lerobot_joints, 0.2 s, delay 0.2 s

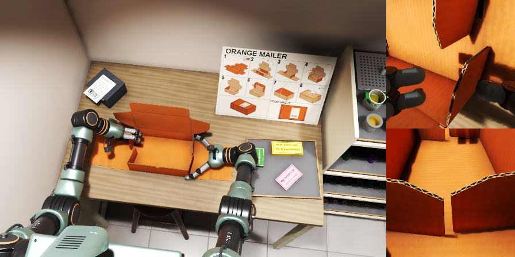R joints 38 8 23 73 -85 -31, 555 -114 24, 3 91 -40, 100 -1 3, 126, tips 0 -86 138, 12 83 140, -12 81 141. L joints 26 0 69 35 -89 -92, 582 108 64, 10 -57 -81, 8 82 -56, 45, tips 0 32 130, 12 -30 130, -12 -30 130. Torso joints 780. Base. Camera 41 -193 1398, 42 5 -91, 12 -99 0
{"right_j1.pos": 37.9, "right_j2.pos": 8.3, "right_j3.pos": 22.9, "right_j4.pos": 73.3, "right_j5.pos": -84.5, "right_j6.pos": -31.1, "right_grip.pos": 100, "right_thumb_x.pos": 0.0, "right_thumb_y.pos": -86.4, "right_thumb_z.pos": 138.0, "right_index_x.pos": 11.5, "right_index_y.pos": 83.3, "right_index_z.pos": 140.3, "right_middle_x.pos": -11.5, "right_middle_y.pos": 81.2, "right_middle_z.pos": 141.3, "left_j1.pos": 26.4, "left_j2.pos": 0.5, "left_j3.pos": 69.2, "left_j4.pos": 35.3, "left_j5.pos": -88.7, "left_j6.pos": -91.8, "left_grip.pos": 36, "left_thumb_x.pos": 0.0, "left_thumb_y.pos": 31.6, "left_thumb_z.pos": 129.6, "left_index_x.pos": 11.5, "left_index_y.pos": -30.3, "left_index_z.pos": 130.3, "left_middle_x.pos": -11.5, "left_middle_y.pos": -30.5, "left_middle_z.pos": 130.2, "t1.pos": 779.8, "forward.pos": 0.0, "left.pos": 0.0, "turn_left.pos": 0.0}

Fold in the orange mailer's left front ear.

{"right_j1.pos": 38.4, "right_j2.pos": 8.3, "right_j3.pos": 21.2, "right_j4.pos": 73.1, "right_j5.pos": -84.3, "right_j6.pos": -32.3, "right_grip.pos": 100, "right_thumb_x.pos": 0.0, "right_thumb_y.pos": -72.4, "right_thumb_z.pos": 144.2, "right_index_x.pos": 11.5, "right_index_y.pos": 74.1, "right_index_z.pos": 144.6, "right_middle_x.pos": -11.5, "right_middle_y.pos": 67.7, "right_middle_z.pos": 146.3, "left_j1.pos": 27.3, "left_j2.pos": -0.9, "left_j3.pos": 59.2, "left_j4.pos": 50.8, "left_j5.pos": -79.8, "left_j6.pos": -111.1, "left_grip.pos": 35, "left_thumb_x.pos": 0.0, "left_thumb_y.pos": 31.4, "left_thumb_z.pos": 129.9, "left_index_x.pos": 11.5, "left_index_y.pos": -30.5, "left_index_z.pos": 130.3, "left_middle_x.pos": -11.5, "left_middle_y.pos": -30.7, "left_middle_z.pos": 130.3, "t1.pos": 779.5, "forward.pos": 0.0, "left.pos": 0.0, "turn_left.pos": 0.0}
